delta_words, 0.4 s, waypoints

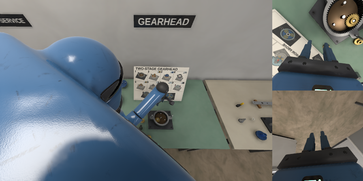R 640 760 -401, 33 93 -13, 68 -14 72, 22. L 181 753 384, 11 99 8, -81 14 -56, 41. Base. Head 52 57. Camera 852, 0 84 55, 100 0 0

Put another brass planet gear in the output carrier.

R right 0 L left 57 down 50 away 8 tipnear 4 cw 8 tipleft 7 B500500500
